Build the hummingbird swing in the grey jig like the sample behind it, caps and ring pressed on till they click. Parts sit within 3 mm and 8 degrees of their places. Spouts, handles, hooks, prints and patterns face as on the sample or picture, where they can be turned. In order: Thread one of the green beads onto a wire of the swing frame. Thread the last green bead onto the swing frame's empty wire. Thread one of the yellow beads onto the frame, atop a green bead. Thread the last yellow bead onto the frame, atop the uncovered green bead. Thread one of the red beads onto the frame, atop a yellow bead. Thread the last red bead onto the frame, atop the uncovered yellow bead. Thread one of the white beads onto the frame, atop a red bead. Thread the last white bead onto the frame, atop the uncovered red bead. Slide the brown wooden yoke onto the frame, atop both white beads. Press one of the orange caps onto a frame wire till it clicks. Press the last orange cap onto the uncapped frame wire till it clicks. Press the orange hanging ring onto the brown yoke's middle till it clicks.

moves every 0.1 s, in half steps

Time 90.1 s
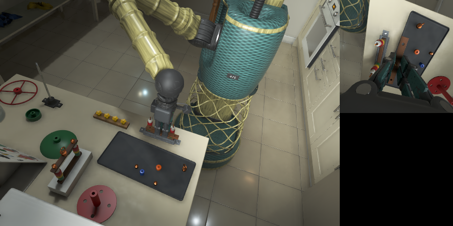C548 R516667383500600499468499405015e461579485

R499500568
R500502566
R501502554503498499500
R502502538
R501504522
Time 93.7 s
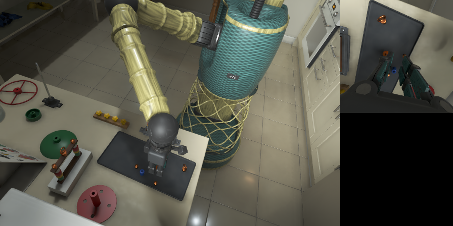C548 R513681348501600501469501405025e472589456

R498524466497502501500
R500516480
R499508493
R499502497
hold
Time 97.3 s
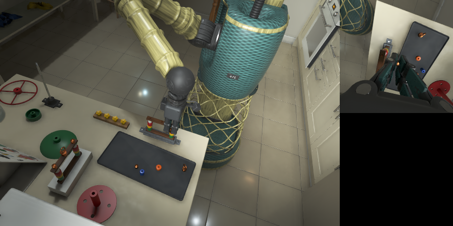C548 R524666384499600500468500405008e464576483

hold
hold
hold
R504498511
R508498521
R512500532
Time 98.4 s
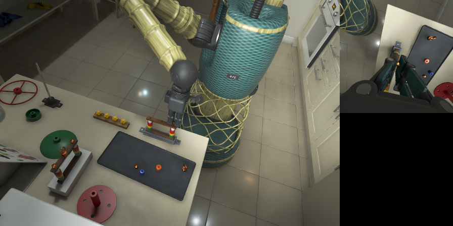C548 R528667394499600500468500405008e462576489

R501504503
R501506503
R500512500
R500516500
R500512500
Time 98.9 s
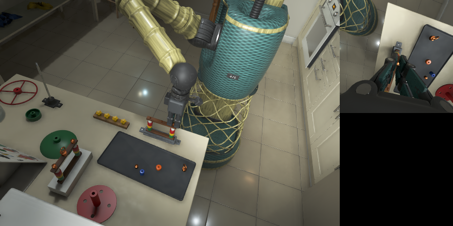C548 R528670394499600500468500405008e461577488

hold
hold
R500510500
R502516501
R502524501
R500528500
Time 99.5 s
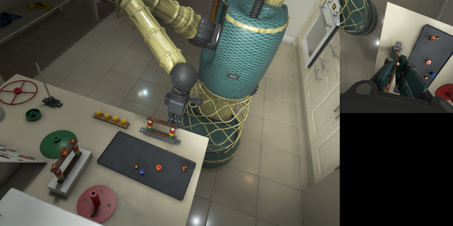C548 R528670394499600499468499405008e461577488

R500534500
R500536500
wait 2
R499528502
R499518502
R500508500
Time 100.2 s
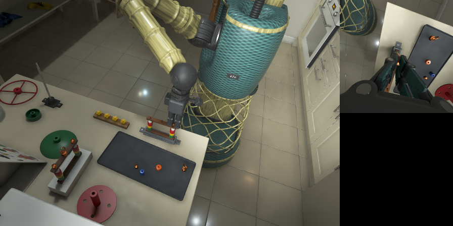C548 R528670394499600499468499405008e461577488

R500498500
R502494501
R502494501
R502494501
hold
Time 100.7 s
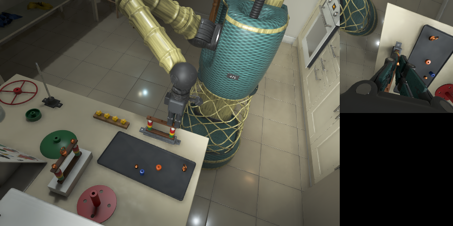C548 R528669394499600500468500405008e461577489

hold
hold
R500500500
R500502500500500500515
hold
hold
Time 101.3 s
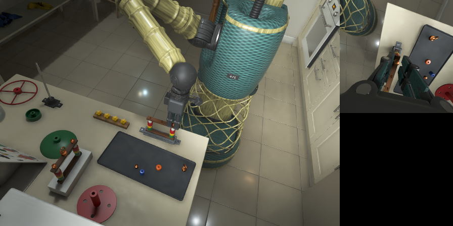C548 R528670394500600500468499405023e461577489

R502500501
R500498500
R497490496
R488482488
R470488466500506500500
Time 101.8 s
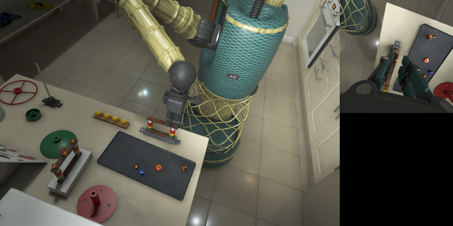C548 R526667392500600500467499405023e461577489

R448500445500514500500
R437518433502524501500
R433530431500530500503
R436538430500534500500
R437542435500536500500
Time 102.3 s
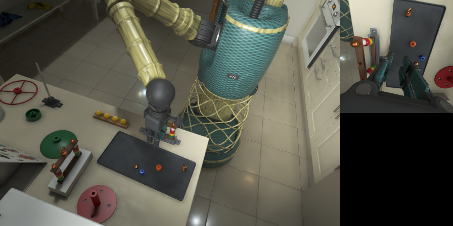C548 R509674374500600501445501417026e462580481

R439544436499536502500
R441546437497532501500
R448544445497526501500
R459538456499520502500
R476526471499512502500
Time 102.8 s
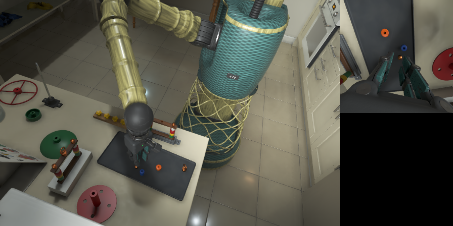C548 R495685360500600501426501433026e464587470

R488518483497506501500
hold
hold
R502500501
hold
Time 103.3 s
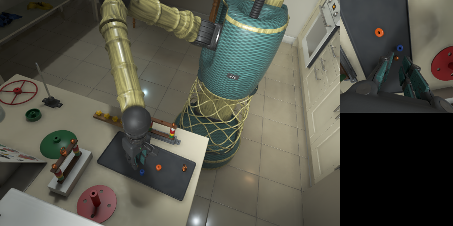C548 R494686359500600500425500434026e464588469

hold
R500512500
R500526500
R502536501
R502538501
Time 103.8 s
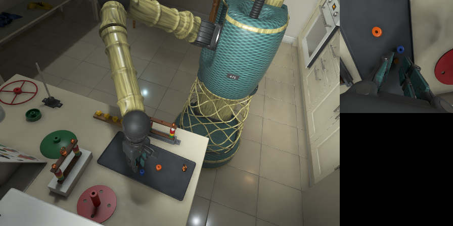C548 R494692359500600500425500434026e463590467

R500530500
R500520500
hold
hold
R501498498500500500474
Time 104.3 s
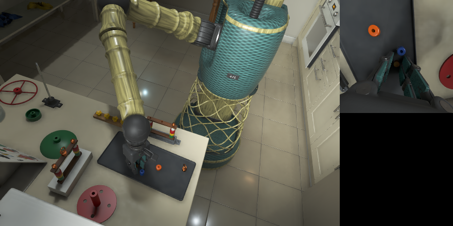C548 R494696359500600500425500434026e463592466

hold
hold
hold
R502496501
R503486504
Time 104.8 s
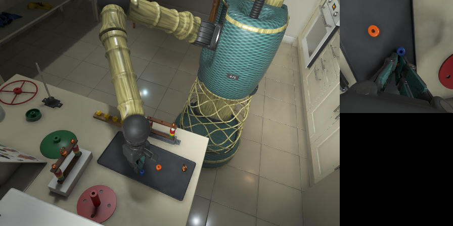C548 R494696359500600500425500434007e463592466

R502472510
R505450527500496500500
R510436544500488500500
R512438554502478501500
R511448556502470501500e485478555
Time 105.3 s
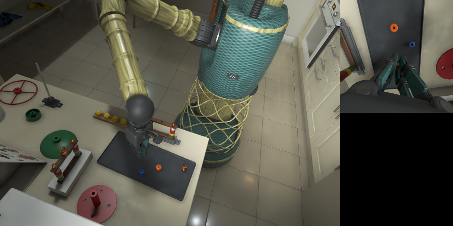C548 R496682369500600500433499426007e461586476

R511458556502464501500
R513462557502464501500
R512464559503464499500
R512464559503466499500
R512466559500470500500
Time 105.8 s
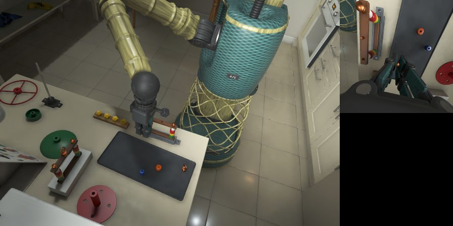C548 R499672384500600500461500408007e455584491

R514470555500478500500
R512478541503488499500
R508486526
hold
R501498503
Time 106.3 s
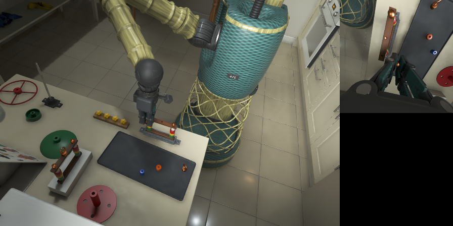C548 R501668392500600500468500405007e453584500

hold
hold
hold
R505500509
R510500522
R512500532
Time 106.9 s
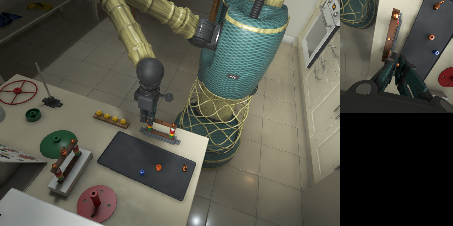C548 R502668395500600500468500405007e452585502

R513500537
R513500533
R510502525
R507502514
R503504508
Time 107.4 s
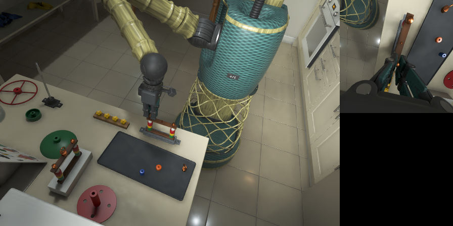C548 R504668402500600500468500405007e451586507

R503504504
R502506501
R500512500
R500516500
R500512500
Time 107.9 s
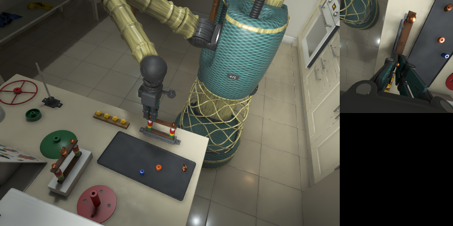C548 R504671402500600500468500405007e450586507

hold
hold
R502510501
R502516501
R502524501
R500530500
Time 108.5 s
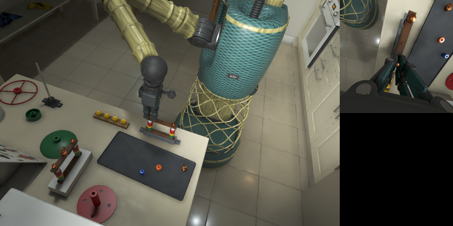C548 R504671402499600500468500405007e450586507

R500534500
R500536500
hold
hold
R501524503
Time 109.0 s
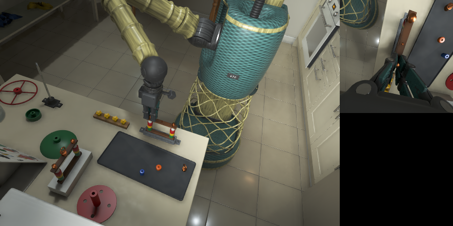C548 R504672402499600500468499405007e450587506

R501514503
R500504500
R500496500
R502492501
R502490501
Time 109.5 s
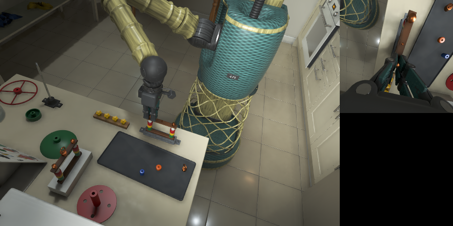C548 R504671402500600500468500405007e450586507

hold
R500496500500500500500
hold
hold
hold
R502504501
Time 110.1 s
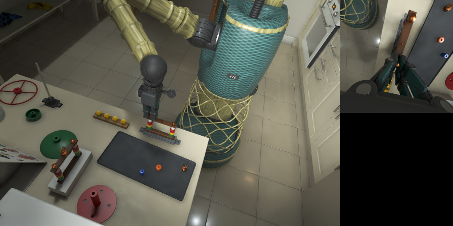C548 R504671402500600500468500405007e450586507

R502508501500500500515
hold
hold
hold
R503498499
